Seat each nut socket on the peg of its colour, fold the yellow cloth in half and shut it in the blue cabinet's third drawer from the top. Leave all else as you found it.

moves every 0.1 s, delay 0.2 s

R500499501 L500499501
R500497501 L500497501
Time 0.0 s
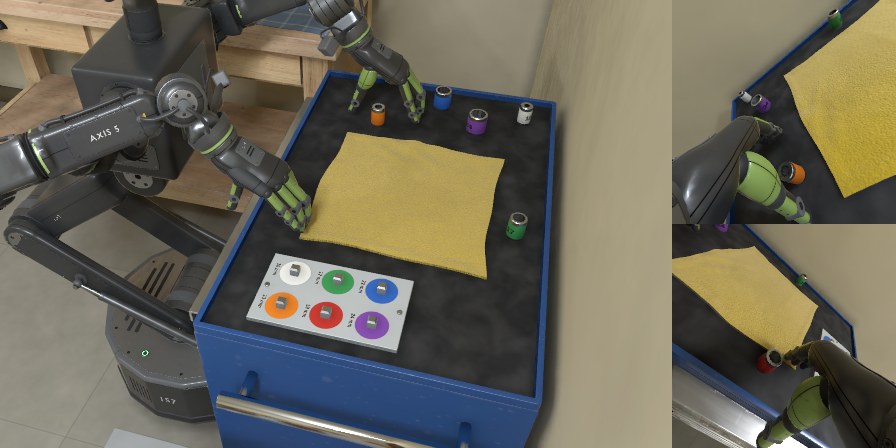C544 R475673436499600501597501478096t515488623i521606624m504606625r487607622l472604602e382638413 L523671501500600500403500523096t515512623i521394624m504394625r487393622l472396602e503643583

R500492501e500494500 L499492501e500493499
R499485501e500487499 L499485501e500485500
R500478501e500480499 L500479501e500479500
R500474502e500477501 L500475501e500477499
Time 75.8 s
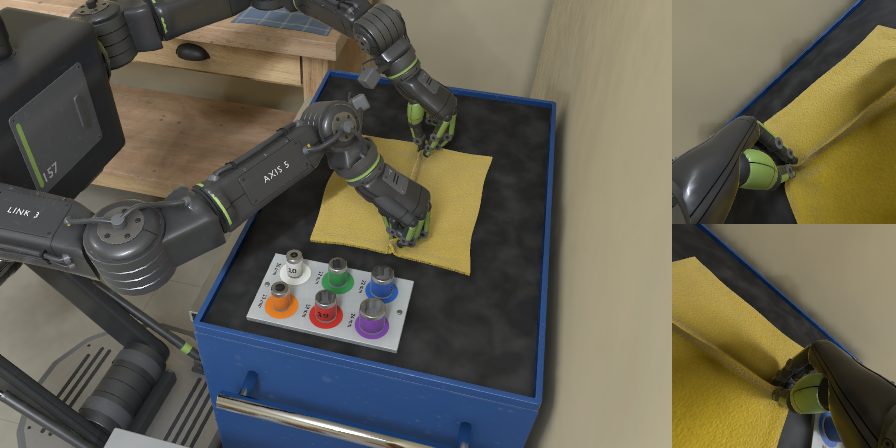C544 R526675425500600500597500477000t516540625i524553626m505551625r490540561l479540555e442636381 L542673478500600500407500536000t515462626i525450626m506449626r491460559l479461554e470629546

R498474499t504538480r500501497l500501498 L498474499r499499498
R497469499l500501498e500482503 L498469499l500499499e500486496
R497468499500499500500l500501498e500481505 L498468500r500499499l500499499
R498476499r500501499e500486505 L498475500r500498499
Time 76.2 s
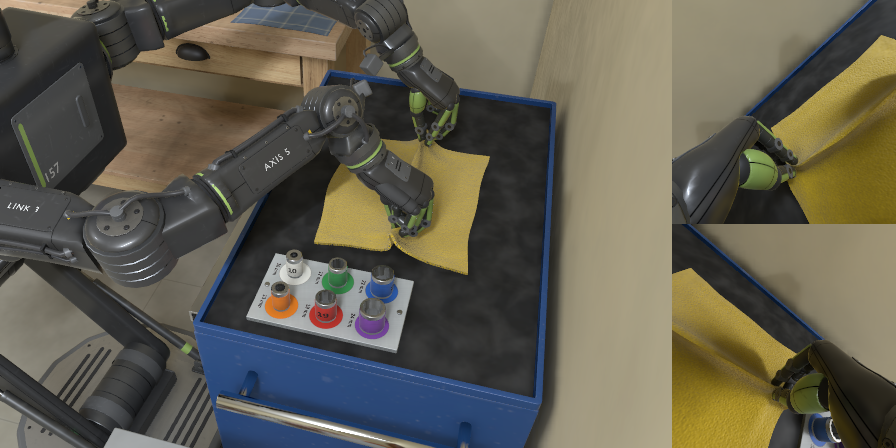C544 R526666424500600500597500477000t516540625i524553626m505551625r490541558l478541552e442631381 L542665478500600500407500536000t515462626i525451625m506450626r490460557l479460552e470625546

R498489500l500501499 L499488500l500499499
R499497500r499501499
Rr499501499 Lr500499499
Rr500501499
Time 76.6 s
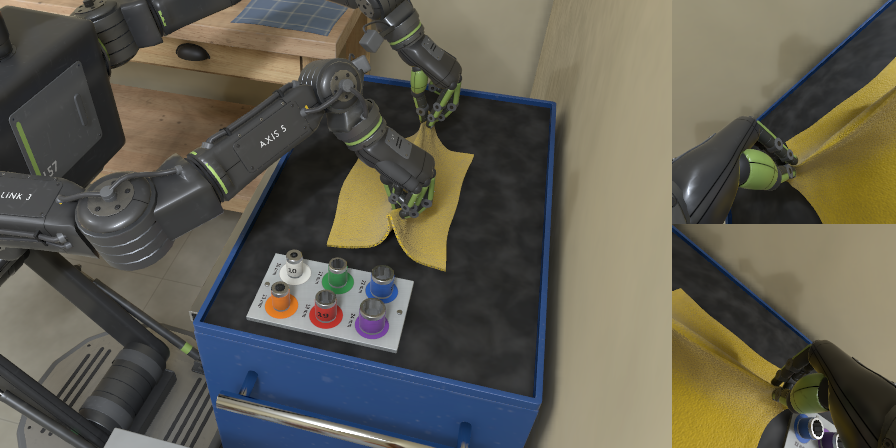C544 R526660424500600500598500478000t516540625i524553626m505551625r490542556l478542551e442627382 L542659478500600500407500536000t515462626i525451625m506450626r490458556l478458551e470622545

hold
L498498499
R497498497 L498498499
hold
R498499497
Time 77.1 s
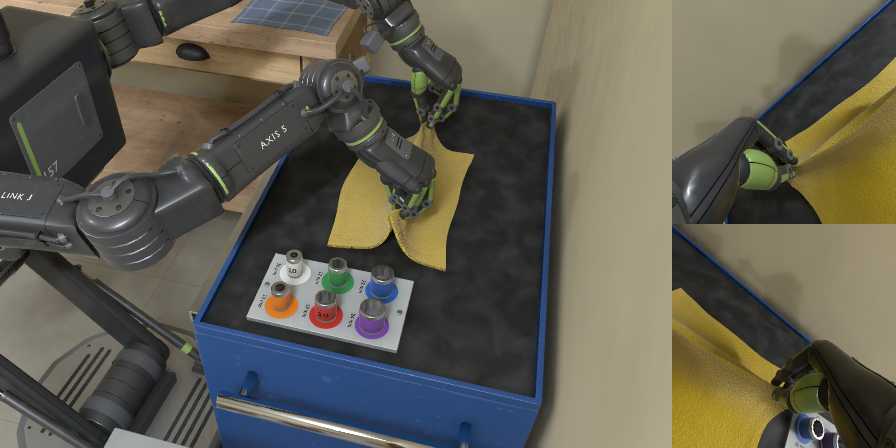C544 R525660424500600500598500478000t516540625i524553626m505551625r490543556l478542551e442627382 L541659478500600500407500536000t515462626i525451625m506450626r490457556l478458551e470622545

hold
hold
hold
R498485499 L499484500
R498470499 L499470499
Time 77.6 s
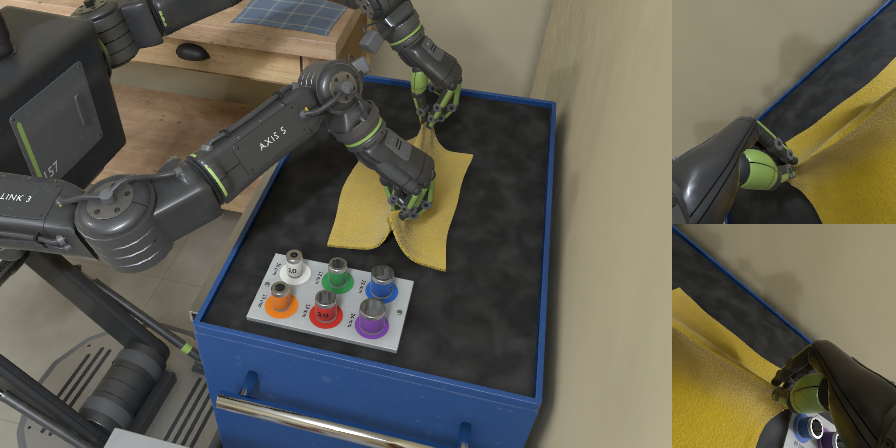C544 R525660424500600500598500478000t516540625i524553626m505551625r490543556l478542551e442627382 L541659478500600500407500536000t515462626i525451625m506450626r490457556l478458551e470622545

R498459500 L498458499
R497457500e496468513 L497456500500500500500
R495460500e493466510 L496460500
R493471501e493476506 L493473501
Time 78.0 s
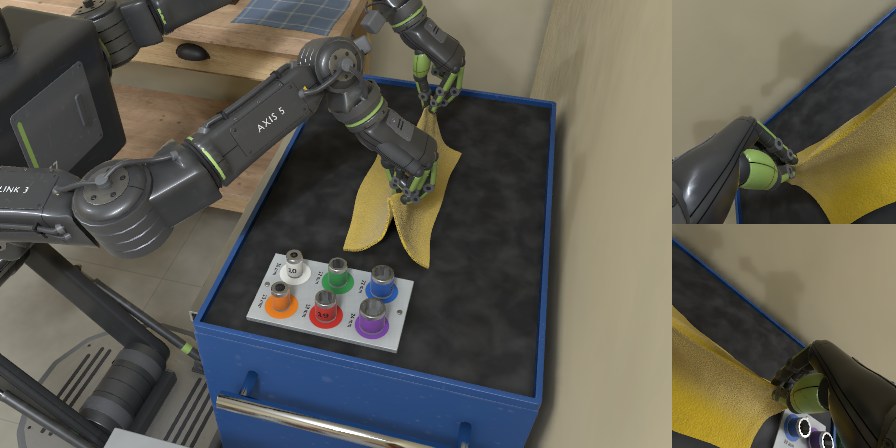C544 R525648424500600500598500478000t516540625i524553626m505551625r490543556l478542551e441618385 L541646478500600500406500535000t515462626i525451625m506450626r490457556l478458551e470617542

R487497503e495494492 L487497503
R480520505 L480520505
R474530506 L474531507
R471529507 L471529508
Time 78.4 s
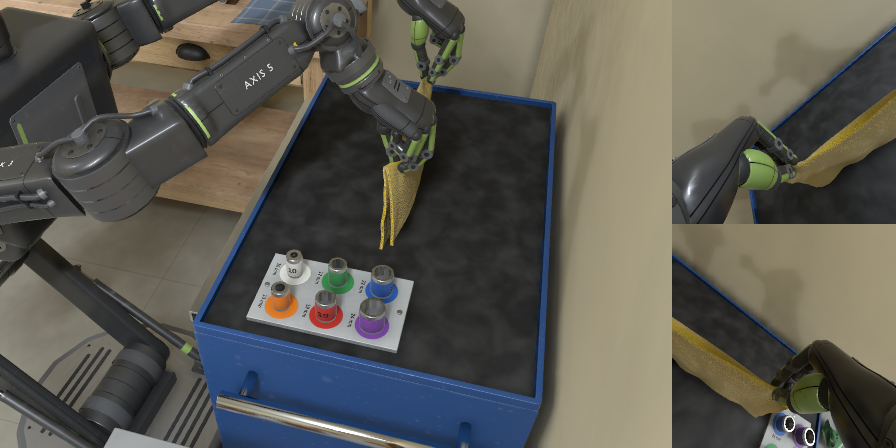C544 R521641425500600499598500478000t516540625i524553626m505551625r490543556l478542551e439613382 L538640479500600500406500535000t515462626i525451625m506450626r490457556l478458551e468617546

R469527508 L469527508
R469526508500500500500 L468526508e485510523
R470527508 L469527508
R470527508 L469526508
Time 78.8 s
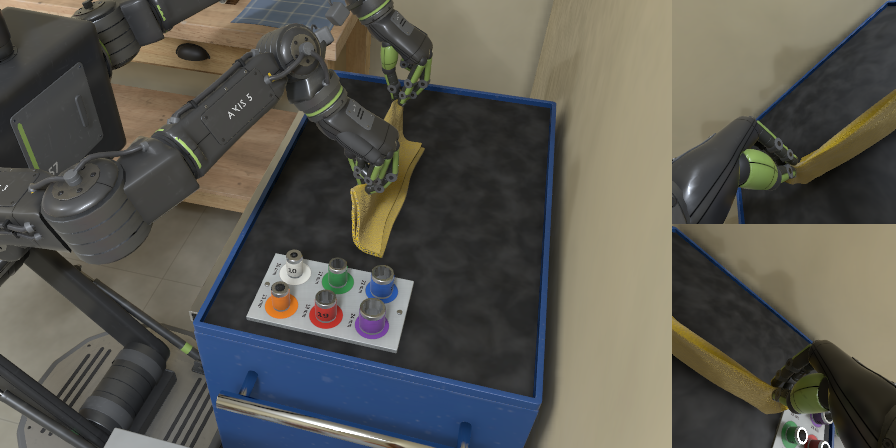C544 R508655429500600499598500478000t516540625i524553626m505551625r490543556l478542551e437619373 L524654483500600500406500535000t515462626i525451625m506450626r490457556l478458551e462623556

R470527508 L470527508
R471526508e498508493 L471526507
R475522506 L474521506
R480515505500500500500i495482491 L480515505
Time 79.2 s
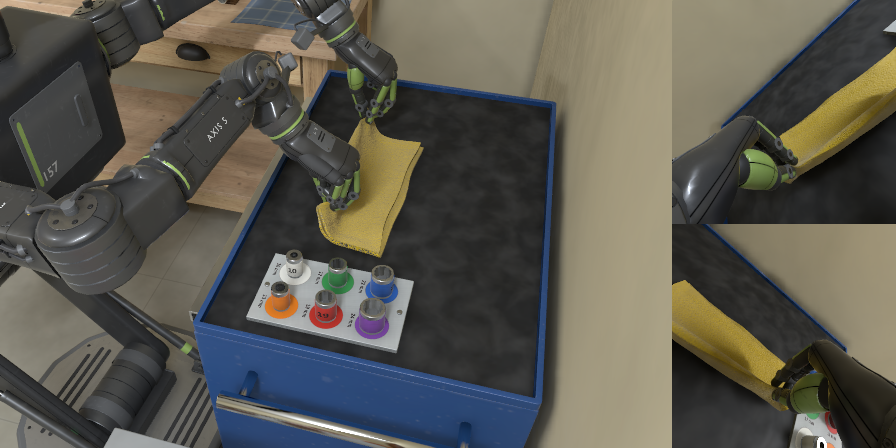C544 R497666432500600500598500478000t516540625i524553626m505551625r490543556l478542551e436624369 L513665486500600500406500535000t515462626i525451625m506450626r490457556l478458551e456628565

R489507503t502527487i496488494m500492494r500499502l500499501 L489507502t503471486i495511495m499509493r500501502l500501501
R496502500t500506496i499502498m501504499r500498506l501498505 L496502500t501492496i498496500m500496498r500502507l501501503
Rt499490499i501514501m501513501l501497506 Lt500508499i499486500m501487500r500502506l501502507
Rt499487499i500511499m501514501l501498506 Lt500511499i500485499m501486500l500501504
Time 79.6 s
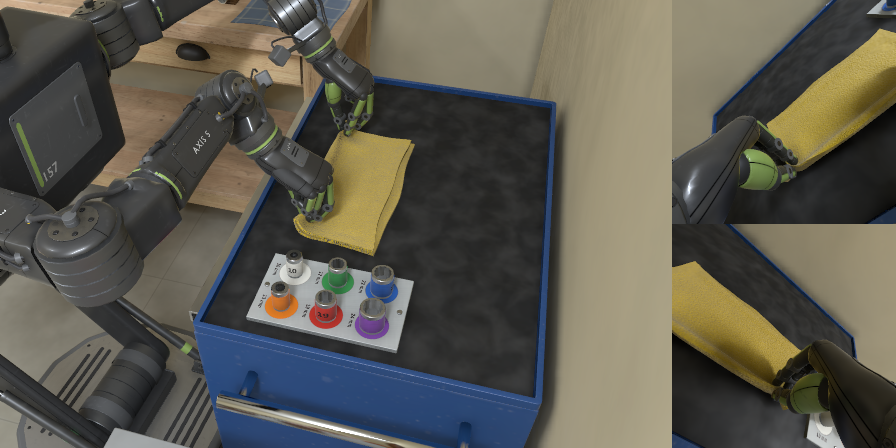C544 R490672434500600500597499478000t516540625i523554626m505552624r490542557l478541552e436625368 L507670488500600500406500535000t515462625i525449626m505449625r490458557l478459552e453630567

Rt499486500i500509499m501512501r500500502 Lt500513500i499486499m501488501r500500502
Rt500494500i500502499m500504500r500500502 Lt500506500i500495500m500496500r500500502l500500502
Rt500499500m500499500r500500502l500500501 Lt500501500r500500502
R498498500i500499500m500498500r500500502l500500501 L498498500i500502500r500500502
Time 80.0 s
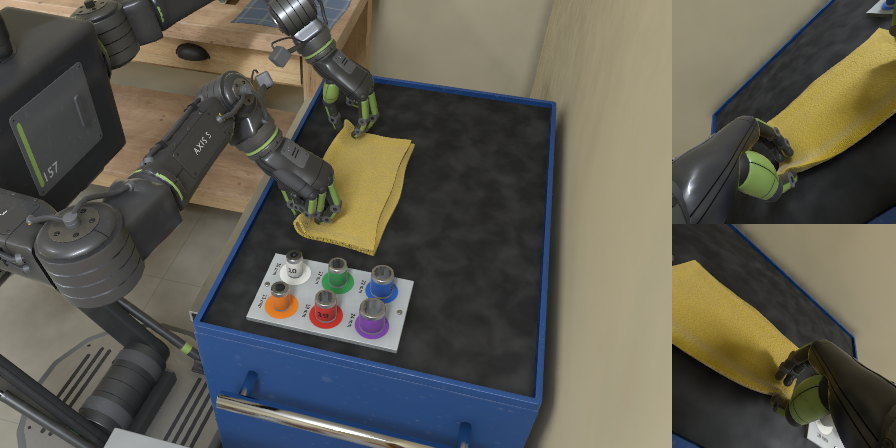C544 R491672434500600500598500478024t515527624i523567625m506567625r490541563l479539558e436625368 L507670488500600500406500535024t515472624i524433625m507433625r490459563l478460556e453630567

R497493500r500500502 L497493500m500501500r500500502l501500501
R495486501 L495486500i500501500
R496476500 L496476500
R497468499 L498467500l500501501
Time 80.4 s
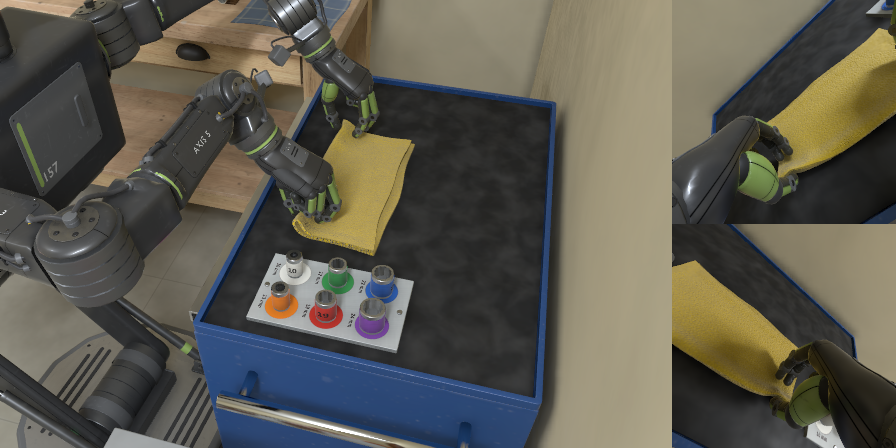C544 R490670434500600500598500478023t515527624i523566625m506565625r490540565l479539559e436624368 L506669488500600500406500535023t515472624i524434625m506434625r490460565l479460559e452629568

R498464499 L499464499e503486495
R499466500 L499466498
R499478500 L499478499
hold
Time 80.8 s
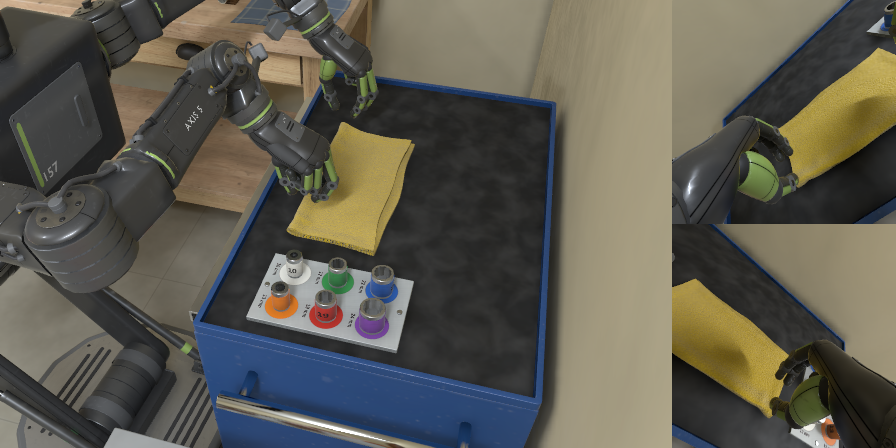C544 R490657434500600500597500478023t515528624i523566625m506565625r490540565l479539559e435617369 L506656489500600500406500535022t515472624i524435625m506434625r490460566l479461560e453624566

hold
hold
hold
hold
hold
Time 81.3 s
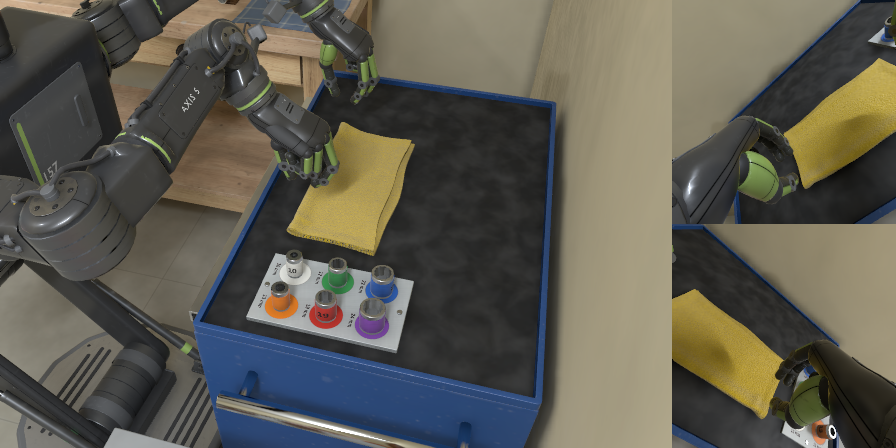C544 R490654435500600499597500478023t515528624i523566625m506565625r490540565l479539559e435616369 L506653489500600500406500535022t515472624i524435625m506434625r490460566l479461560e454624566

R499500499 L499499499
hold
R499499499
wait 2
B494503501
B484508502
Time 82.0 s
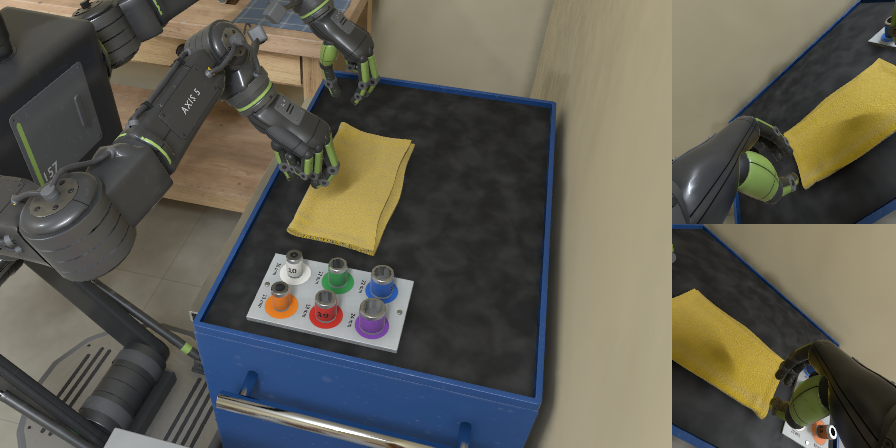C544 R490654435500600499597500478023t515528624i523566625m506565625r490540565l479539559e435617369 L506653489500600500406500535022t515472624i524435625m506434625r490460566l479461560e454624566

B473514503
B464519504
B455523506
B448526507
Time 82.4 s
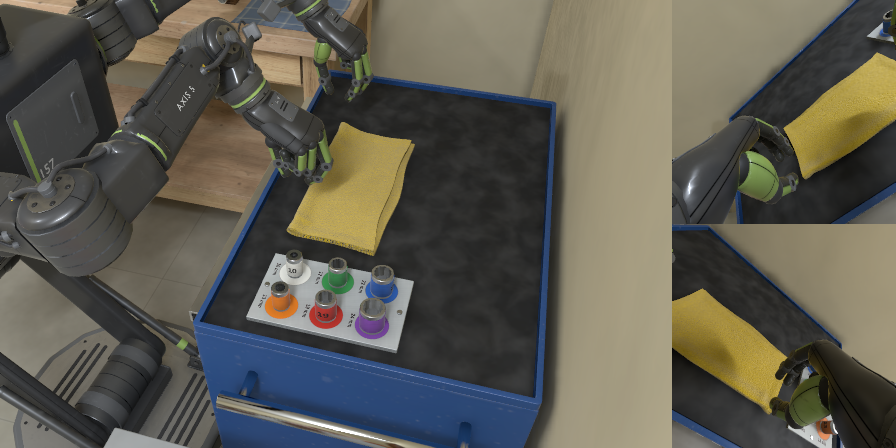C544 R484654441500600500598500478023t515528624i523566625m506565625r490540565l479539559e428616378 L500653495500600501406500535022t515472624i524435625m506434625r490460566l479461560e444624575

B443529507
B442530507
B442529507
B445528507
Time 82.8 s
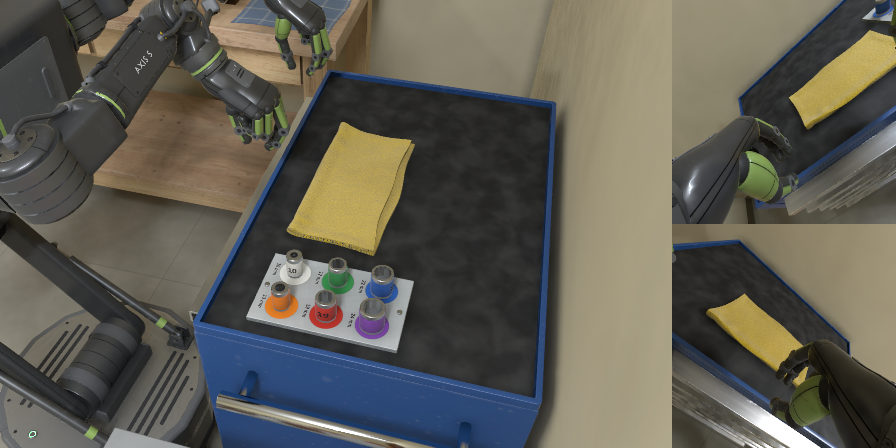C544 R466654462500600499598500480023t515528624i523566625m506565625r490540565l479539559e411616398 L481652517500600500406500533022t515472624i524435625m506434625r490460566l479461560e424624595

B450526506
B457522505
B464518505
B474513504
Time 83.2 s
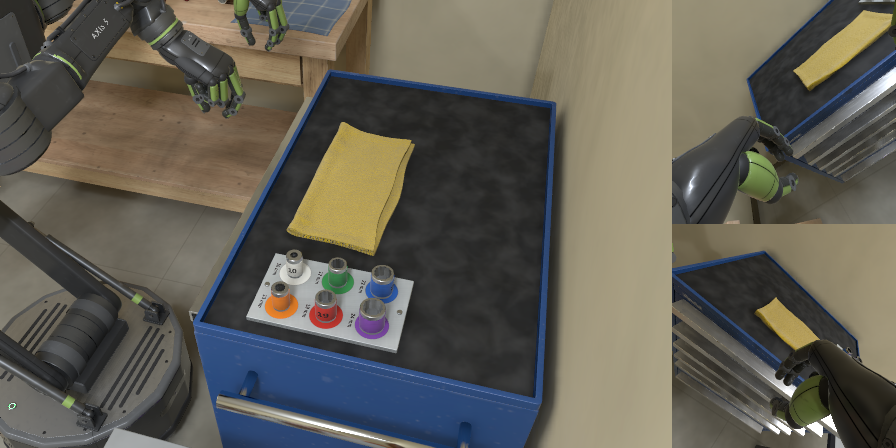C544 R448654483500600499598500482023t515528624i523566625m506565625r490540565l479539559e395617416 L462652537500600500405500531022t515472624i524435625m506434625r490460566l479461560e405624613

B486507502
hold
hold
hold
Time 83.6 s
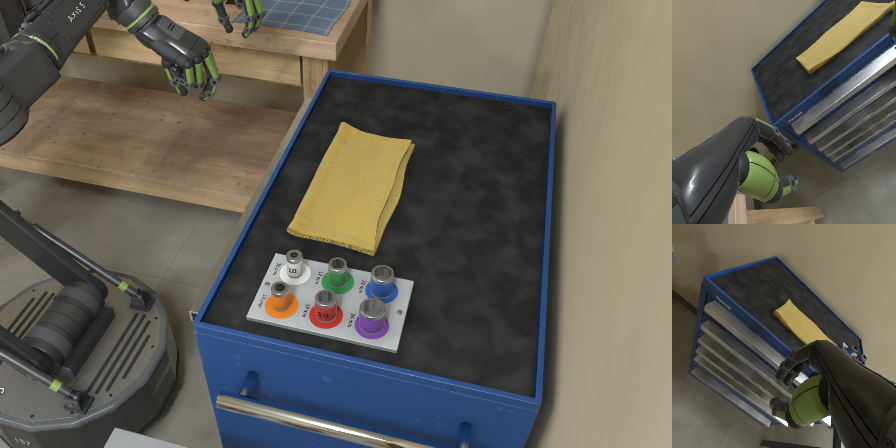C544 R440654491501600499599499483023t515528624i523566625m506565625r490540565l479539559e389617422 L453652546501600500405501530022t515472624i524435625m506434625r490460566l479461560e398624619

hold
hold
hold
hold
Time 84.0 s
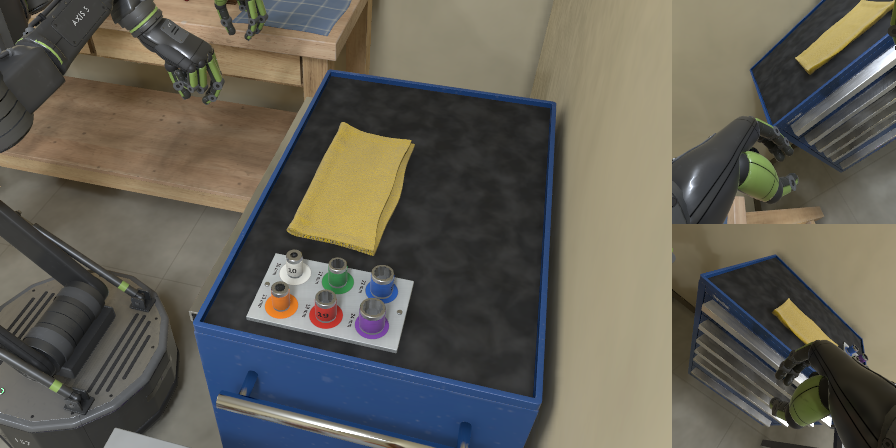C544 R441654490500600499599500483023t515528624i523566625m506565625r490540565l479539559e390617422 L454653545500600500405500530022t515472624i524435625m506434625r490460566l479461560e398624619

hold
hold
hold
L498507496499500496500t500511500i500488500m500489500
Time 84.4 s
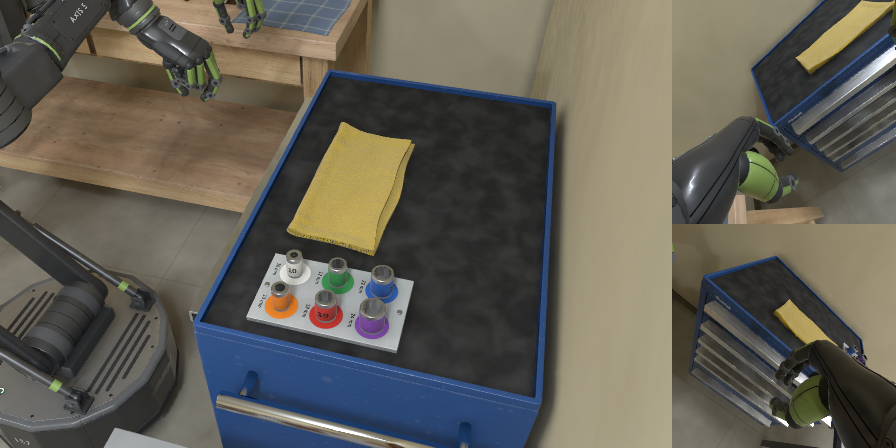C544 R441654490500600499599500483023t515528624i523566625m506565625r490540565l479539559e390617422 L454653545500600500405500530022t515472624i524435625m506434625r490460566l479461560e398624619

L498516493497501492500t500514500i500486500m500486500
L498526489496502489500t500511500
L498532485495502486500
L497536483494502485500
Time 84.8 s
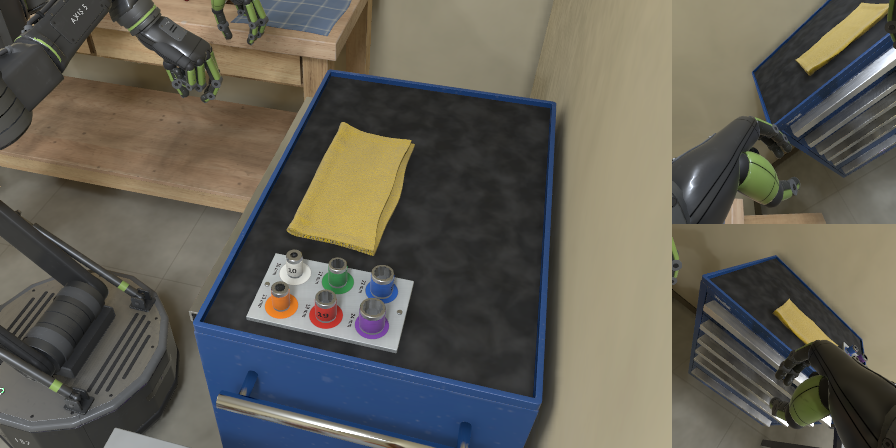C544 R441654490500600499599500483023t515528624i523566625m506565625r490540565l479539559e390617422 L455659542510599497406510531047t515484624i524422625m506422625r490460566l479461560e396627621

L497538483493503484500
L497539483493503483500
L497539483494503483500
L498539482494503483500
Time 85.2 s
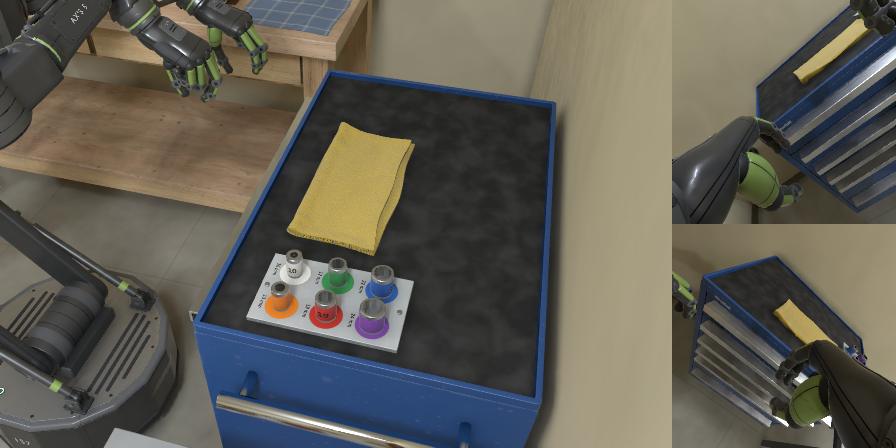C544 R441654490500600499599500483023t515528624i523566625m506565625r490540565l479539559e390617422 L455676535532594486412534532050t515486624i524421625m506420625r490460566l479461560e394635623

L498539482494503483500e511525489
L498540482493503483500e513527486
L499539483493503483500
L498539483494503483500
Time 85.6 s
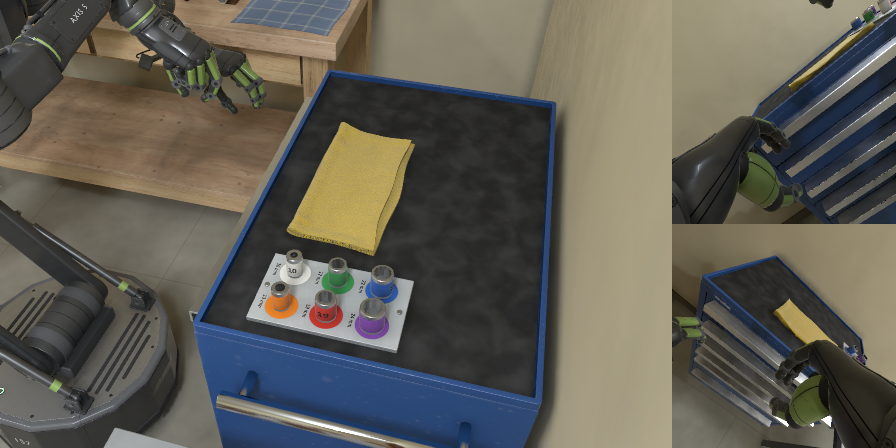C544 R441654490500600499599500483023t515528624i523566625m506565625r490540565l479539559e390617422 L455693527552582476424557531050t515486624i524421625m506420625r490460566l479461560e399646619

L498539482494503483500
L499539482493503483500e510540474
L500540483493502483500e509540470
L503541483493502483500e506541467
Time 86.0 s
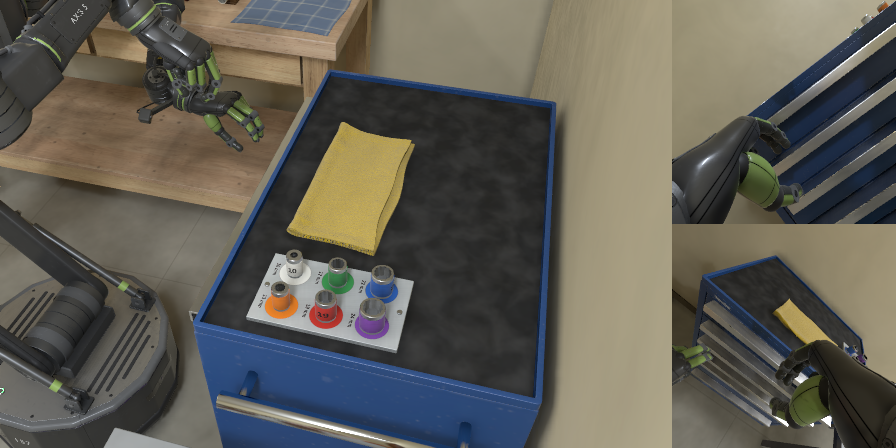C544 R441654490500600499599500483023t515528624i523566625m506565625r490540565l479539559e390617422 L456707520567567467439574528050t515486624i524421625m506420625r490460566l479461560e403662610

L506543484493502484500e504541463
L510542487494502485500e501540460
L514540491494501486500e498537458
L513532494495500489500
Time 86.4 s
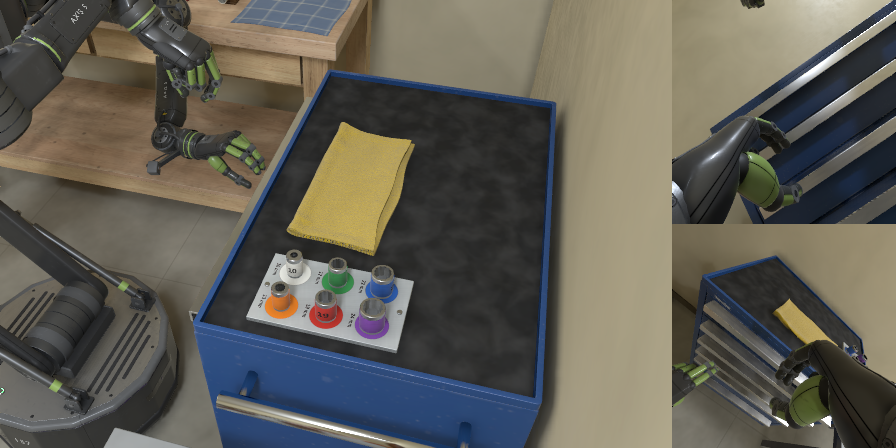C544 R441654490500600499599500483023t515528624i523566625m506565625r490540565l479539559e390617422 L459727513580543458462590519050t515486624i524421625m506420625r490460566l479461560e405680595

L510523496497500493500
L506511499499500496500
L502503500
L500499500
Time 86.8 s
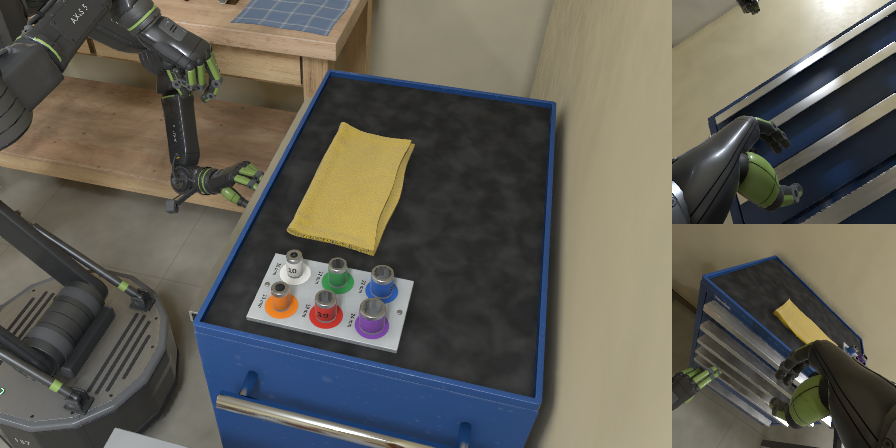C544 R441654490500600499599500483023t515528624i523566625m506565625r490540565l479539559e390617422 L464738511584531456472595514050t515486624i524421625m506420625r490460566l479461560e403689582

hold
hold
hold
hold
L500498500
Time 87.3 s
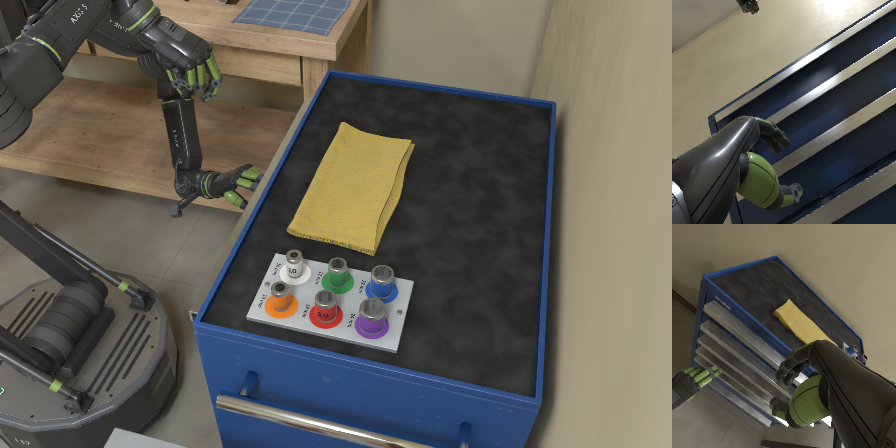C544 R441654490500600499599500483023t515528624i523566625m506565625r490540565l479539559e390617423 L464738511584531456473595514050t515486624i524421625m506420625r490460566l479461560e403689582

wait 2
L499499500
hold
L505498498t500496500i500501500m500501500
L516496495t501491500i500503500m500503500r500500499l500499498
L525494493500501500500t500497500i500501500m500501500r499500500l500499500
L529494492t500502500i500501500m500501500
